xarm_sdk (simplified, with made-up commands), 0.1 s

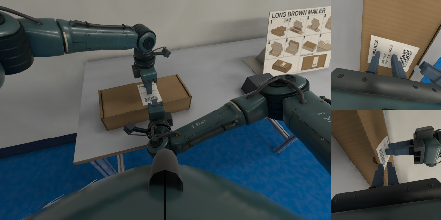R 471 38 96, 96 14 -26, 25 6 97, 10. L 564 70 93, 9 2 -100, -94 -33 -9, 28. Base. Head 0 50. Camera 107 0 500, 64 0 -77, 0 -100 0
right.set_servo_cartesian([471.0, 37.7, 96.3, 105.0, 1.2, 98.9])
right.set_gripper_position(78)
left.set_servo_cartesian([563.6, 70.1, 92.5, -174.9, -0.3, -70.8])
left.set_gripper_position(216)
base.move(0.0, 0.0, 0.0)
head.move(-0.1, 50.0)

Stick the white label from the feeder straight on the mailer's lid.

right.set_servo_cartesian([471.3, 37.8, 96.4, 105.0, 1.3, 98.9])
left.set_servo_cartesian([541.9, 62.4, 102.5, -174.5, -0.5, -70.7])
base.move(0.1, 0.0, 0.0)
